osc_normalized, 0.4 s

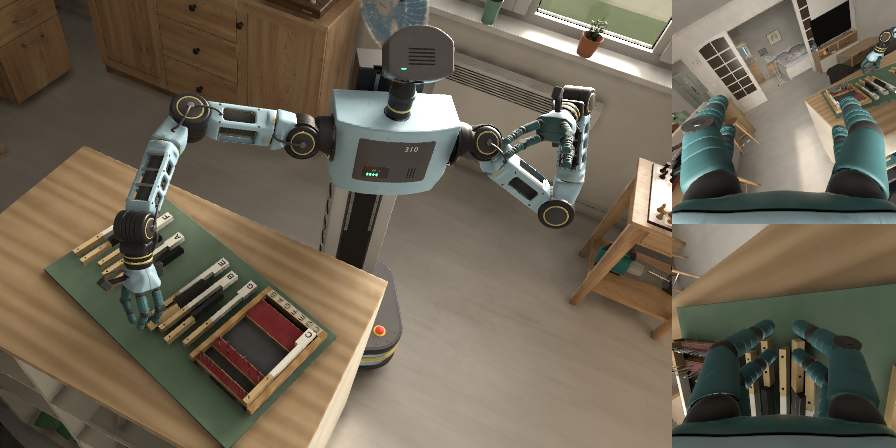R 472 -592 72, 49 2 -87, -66 -64 -38, 17, tips 19 -17 131, 19 17 131, -19 17 131, -19 -17 131. L 278 256 440, 74 -67 -8, -63 -65 -42, 112, tips 19 66 131, 19 -66 131, -19 -66 131, -19 66 131. Base. Camera 1108 -342 1184, -63 14 -76, 8 99 12

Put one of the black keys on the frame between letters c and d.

[-0.010, -0.017, -0.042, 0.010, 0.004, 0.004, 0.69, 0.000, 0.000, 0.000, 0.000, 0.000, 0.000, 0.000, 0.000, 0.000, 0.000, 0.000, 0.000, 0.001, 0.002, -0.001, 0.000, 0.000, 0.000, -1.00, 0.000, 0.000, 0.000, 0.000, 0.000, 0.000, 0.000, 0.000, 0.000, 0.000, 0.000, 0.000, 0.000, 0.000, 0.000]
